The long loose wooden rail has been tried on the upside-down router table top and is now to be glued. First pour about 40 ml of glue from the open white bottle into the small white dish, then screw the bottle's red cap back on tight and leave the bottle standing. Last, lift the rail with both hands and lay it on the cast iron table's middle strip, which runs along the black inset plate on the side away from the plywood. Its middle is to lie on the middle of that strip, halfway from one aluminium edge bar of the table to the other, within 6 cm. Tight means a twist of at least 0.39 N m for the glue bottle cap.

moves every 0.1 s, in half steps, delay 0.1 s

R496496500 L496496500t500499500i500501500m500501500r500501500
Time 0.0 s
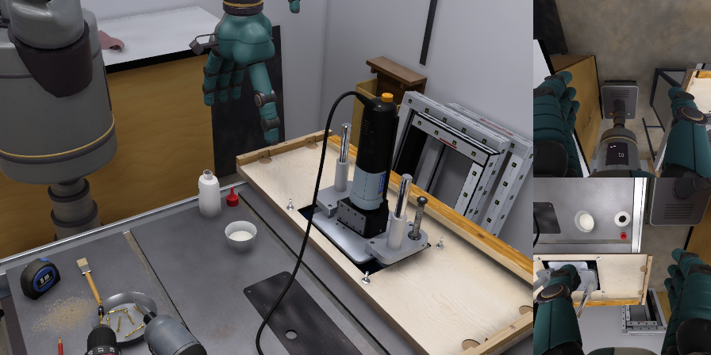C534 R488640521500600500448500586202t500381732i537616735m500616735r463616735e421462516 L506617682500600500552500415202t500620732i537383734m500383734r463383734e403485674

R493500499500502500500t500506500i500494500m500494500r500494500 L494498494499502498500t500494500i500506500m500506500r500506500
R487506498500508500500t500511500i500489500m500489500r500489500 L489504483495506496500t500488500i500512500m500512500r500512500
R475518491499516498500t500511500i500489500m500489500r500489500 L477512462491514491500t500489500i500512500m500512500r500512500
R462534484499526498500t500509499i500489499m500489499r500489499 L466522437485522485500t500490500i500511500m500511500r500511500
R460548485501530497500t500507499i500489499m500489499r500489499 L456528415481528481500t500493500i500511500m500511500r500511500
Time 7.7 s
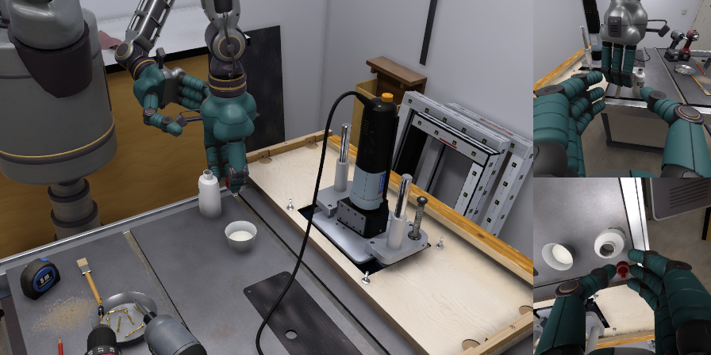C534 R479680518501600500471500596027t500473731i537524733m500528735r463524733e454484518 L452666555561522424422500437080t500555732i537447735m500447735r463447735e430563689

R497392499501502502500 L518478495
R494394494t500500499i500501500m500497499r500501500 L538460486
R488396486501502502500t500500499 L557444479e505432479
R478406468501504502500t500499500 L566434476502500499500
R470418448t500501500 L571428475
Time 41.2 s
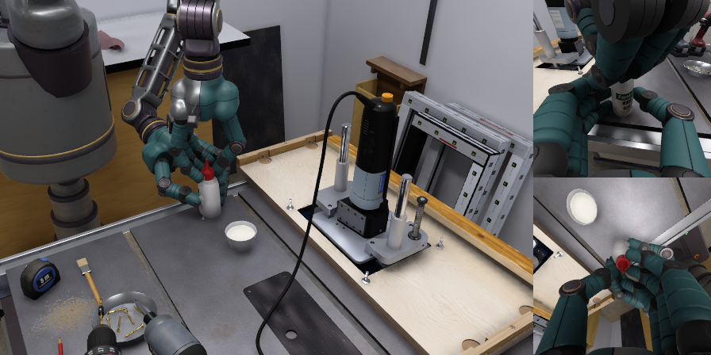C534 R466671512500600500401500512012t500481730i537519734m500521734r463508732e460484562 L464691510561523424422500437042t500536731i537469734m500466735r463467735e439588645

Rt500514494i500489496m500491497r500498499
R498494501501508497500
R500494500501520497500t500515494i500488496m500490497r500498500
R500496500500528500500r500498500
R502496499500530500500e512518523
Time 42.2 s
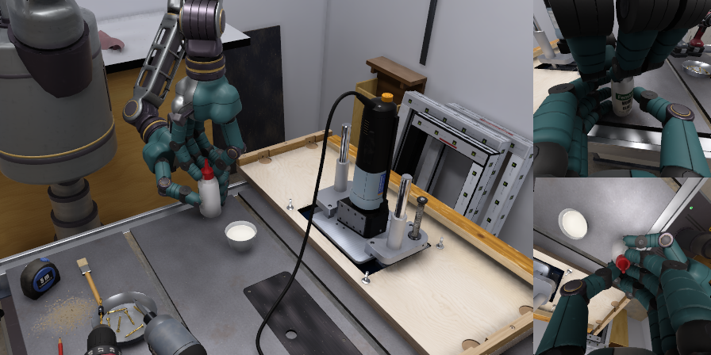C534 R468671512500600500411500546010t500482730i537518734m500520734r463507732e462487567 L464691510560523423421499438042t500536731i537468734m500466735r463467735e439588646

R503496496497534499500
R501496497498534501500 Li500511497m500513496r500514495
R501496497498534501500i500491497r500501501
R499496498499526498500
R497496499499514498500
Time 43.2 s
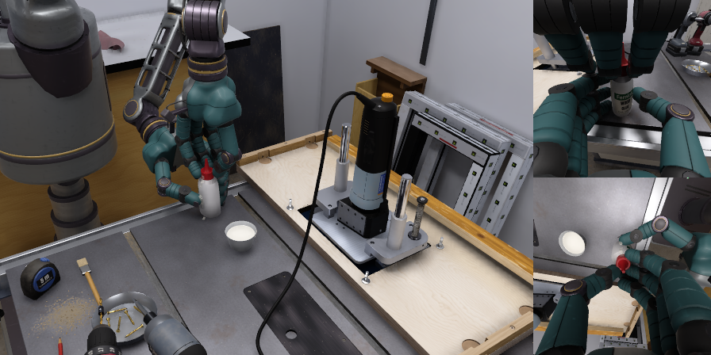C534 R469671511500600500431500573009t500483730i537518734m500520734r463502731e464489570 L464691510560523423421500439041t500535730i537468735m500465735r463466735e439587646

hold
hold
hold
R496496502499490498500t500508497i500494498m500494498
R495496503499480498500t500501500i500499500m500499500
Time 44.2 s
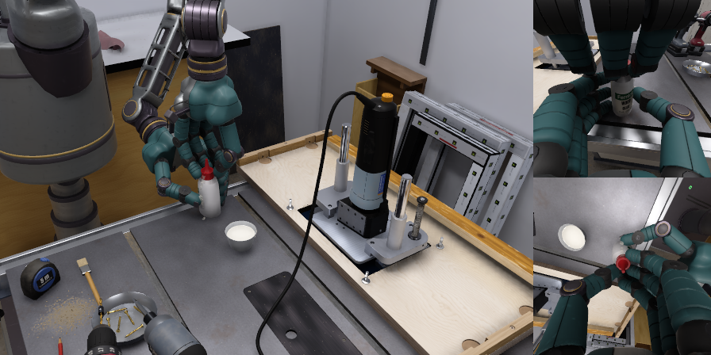C534 R469671511500600500423500564013t500481731i537519735m500522734r463503731e463488569 L464691511561523424422500438042t500536731i537468735m500466735r463467735e439588646

Rt500483501i500514500m500515501r500525503 Lt500500499i500499500m500499500r500499500
Rt500476501i500521500m500519501r500526503 Lt500500499i500498500m500498500r500498500
Rt500479501i500518500m500518500r500535503 Lt500501499i500498500m500498500r500497500
Rt500488501i500510501m500509500r500531503 Lt500502500i500497500m500497500r500497500
Rm500502500r500527501 Lt500505500i500493500m500494500r500493500
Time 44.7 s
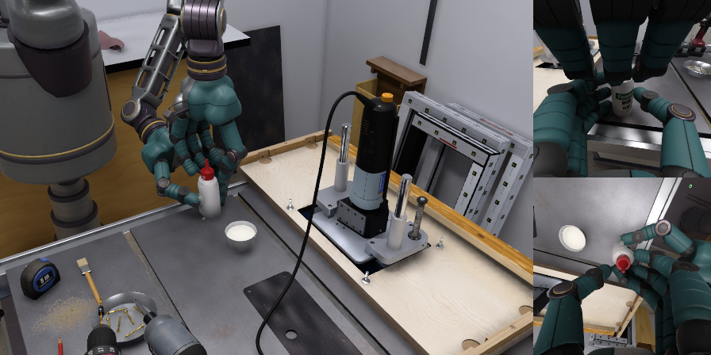C534 R468671511500600500424500565058t500457732i537542734m500543734r463535733e463488569 L464691511561523424422499437047t500538731i537466735m500464735r463464735e439588646

Rr500507500 Lt500512501i500487500m500489500r500489500
Rr500496500 Lt500517501i500484500m500486500r500485500
Rr500492501 Li500486500m500487500r500487500
Rr500494501 Lm500492499
Rr500497500
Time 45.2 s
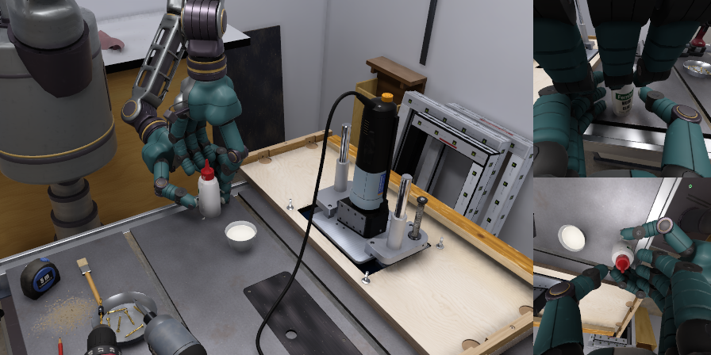C534 R468671511500600500424500565061t500454732i537543735m500543734r463546734e463488569 L464691510561523424422500437075t500553732i537450735m500450735r463450735e439588645

hold
hold
hold
hold
hold
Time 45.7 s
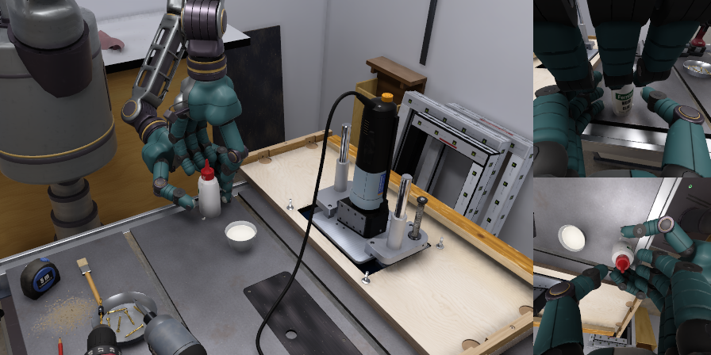C534 R468671511500600500424500565060t500454732i537543735m500543734r463543734e463488569 L464691510561523424422500437082t500556732i537446735m500446734r463446735e439588645

hold
hold
hold
R498484501 Lt500494500i500506500m500505501r500506500
R498466501 Lt500489500i500511500m500511501r500511500
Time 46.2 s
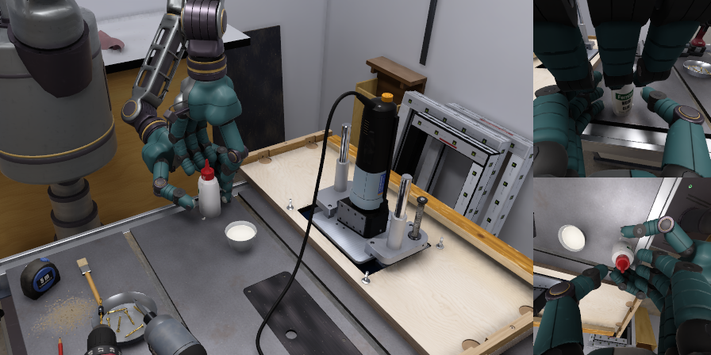C534 R468671511500600500424500565060t500454732i537543735m500543734r463543734e462487569 L464691510561523424422500437082t500556732i537446735m500446734r463446735e439588645

R496440502e465470528 Lt500497499i500502499m500501500r500502499
R498418505502496499500e450460543 Lt500490498i500506499m500505499r500506499
R507412517500474500500e442458548 Lt500497500i500504500m500504500
R519420531498452501500e442460548 L496496502t500494499i500504499m500505499
R529432541498440501500e446468547 L491492509t500488498i500507499m500508499r500507499
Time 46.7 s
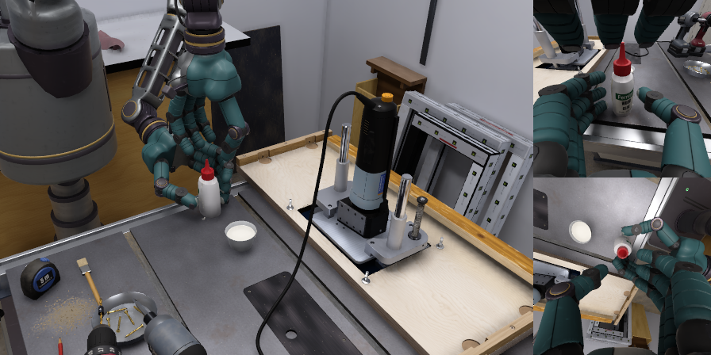C534 R469654513501600501419501559060t500454732i537543735m500543734r463543734e450477576 L464691510561523424422500437065t500546731i537455734m500454734r463455734e439588646

R536440549498434501500e449474541 L484484520t500500501i500501500m500501500r500501500
R538448554498432501500e455478534 L467470540t500495500i500503500m500503500r500503500
R542452557500434500500e460482524 L458454557t500505502i500498501m500498501r500498501
R547456554500434500500 L478438564510500506500t500504501e495440587
R553462551499434498500 L506428562520502512500e485416620
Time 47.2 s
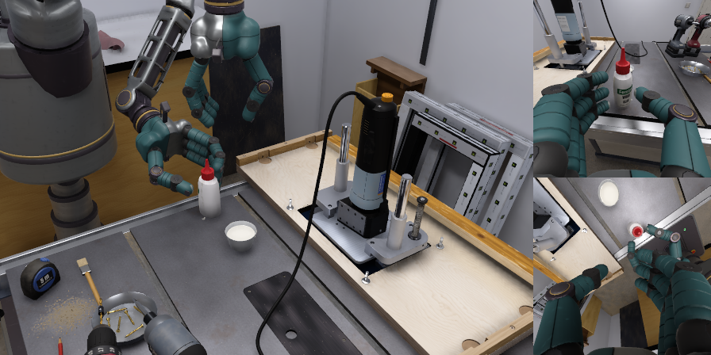C534 R480639526501600499400501502060t500454732i537543735m500543735r463543734e435468586 L458685519561523425422500437054t500541731i537459734m500459734r463459734e439583652

R556470545499438498500 L529428555522504515500e479400613
R555476534502446499500 L539436543521506514500e478394582
R554478525502450499500 L548442533521506514500e482374539
R557482521501450497500 L550442530521504514500e483350507
R560484522501448497500 L553440531521504514500e477340483
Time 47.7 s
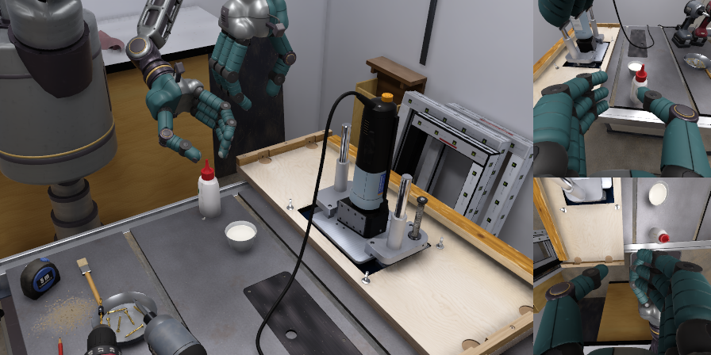C534 R495632536500600499415499448060t500454732i537543735m500543735r463543734e432466586 L466670533555546430421502439060t500545732i537458735m500457735r463457735e435555674

R561486520501446497500 L557442533522504515500
R565486519501444497500 L559438534525502516500
R569490515501440497500 L565438536527502517500
R575492512501438497500 L571438539529504516500
R578494510503436496500 L579442541530504518500
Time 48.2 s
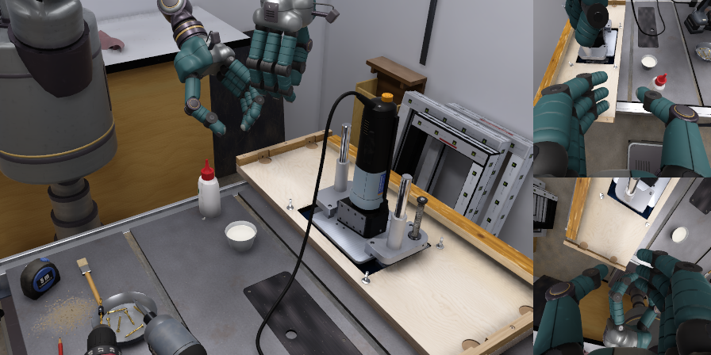C534 R516630541500600498460498409060t500454732i537543735m500543735r463543734e440469578 L484654543543568441418503443060t500545732i537458735m500457735r463457735e423506661

R581494511502434495500 L583452544531502520500
R582496508500434496500 L588464545530502518500
R581500506500434496500 L591478546530502518500
R581504506500436496500 L595498553527502513500
R579508503500436496500 L598516556519500506500
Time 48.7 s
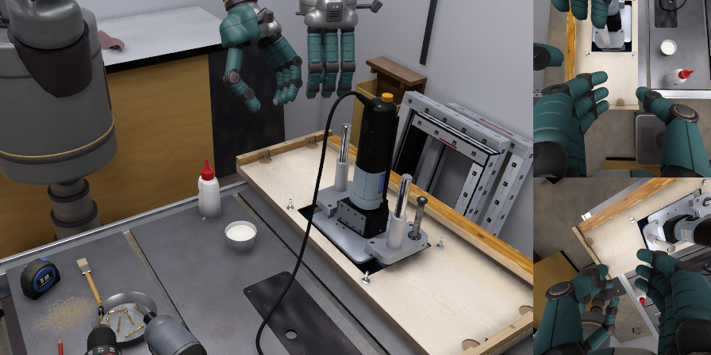C534 R536630543501600499516498401060t500454732i537543735m500543735r463543734e450475572 L504646554527586457415500447060t500545732i537458735m500457735r463457735e416491638

R577514499498434496500 L599538560512498501500
R574522494498434496500 L598554563
R572528486500436496500e559560470 L597562561502498495500
R566536480501436497500 L596564560
R562542476500436496500 L588562557
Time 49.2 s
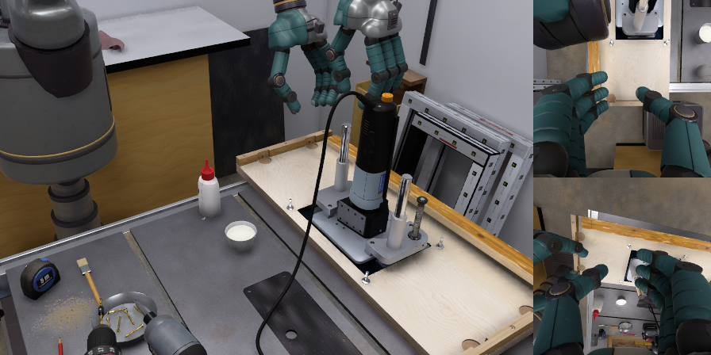C534 R558635542501600498572498430060t500454732i537543735m500543735r463543734e464488564 L531656569522591464415500448060t500545732i537458735m500457735r463457735e427509632

R555548471498434496500 L578562551
R548552467498434496500 L558562539
R543556466500436496500 L533562523
R539558463499436494500 L515552510
R538558461497436495500 L502534504
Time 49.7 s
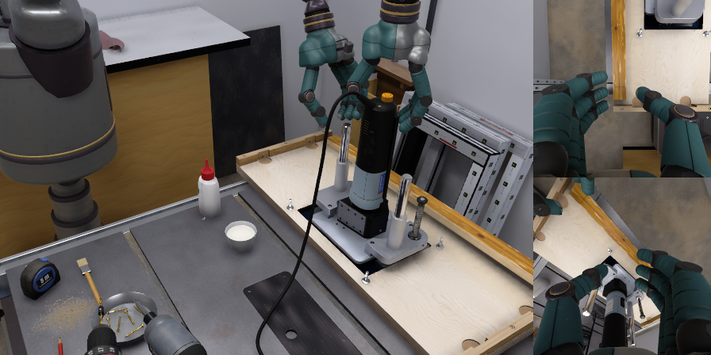C534 R574650534501600499599499487060t500454732i537543735m500543735r463543734e477505553 L550673580522590464414500448060t500545732i537457735m500457735r463457735e437534636

R536558465498436496500 L497516504
R535560468498436496500
R527564474498448496500
R516564482499464494500
R505550493499482494500
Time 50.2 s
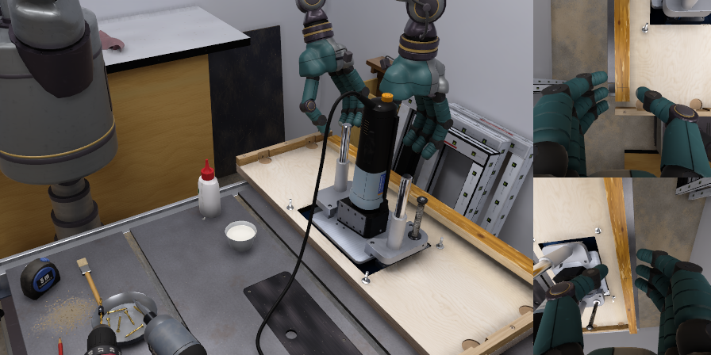C534 R585667525502600499589499545060t500454732i537543735m500543735r463543734e485525543 L551678580525590464415502447060t500545732i537457735m500457735r463457735e438537636

R497530499500494496500
R495512503 L496496500
R493504499
hold
hold
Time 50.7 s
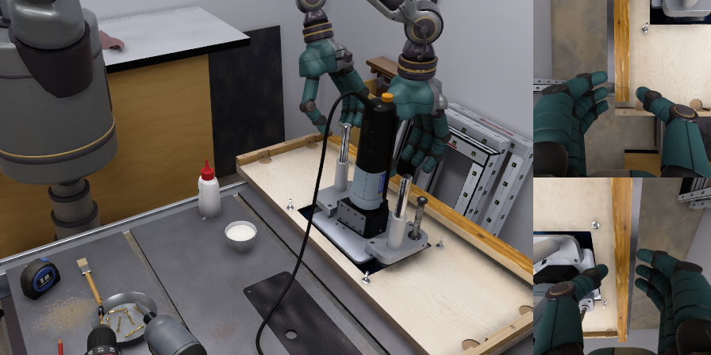C534 R586675524504600499585497553060t500454732i537543735m500543735r463543734e487530541 L551678580525590464415502447060t500545732i537457735m500457735r463457735e438537636

hold
R498502501 L497502499
R500512500 L498510496
R501524497 L500522496500498500500
R501532497 L503528496
